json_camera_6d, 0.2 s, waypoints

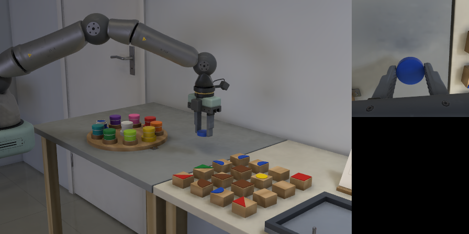R 93 47 1512, 0 96 27, 65 20 -73, 43. Camera 522, 0 -97 -26
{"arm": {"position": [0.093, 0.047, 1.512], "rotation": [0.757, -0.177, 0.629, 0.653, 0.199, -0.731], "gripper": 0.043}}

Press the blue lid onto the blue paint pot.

{"arm": {"position": [0.056, 0.020, 1.526], "rotation": [0.757, -0.174, 0.630, 0.654, 0.200, -0.730], "gripper": 0.032}}
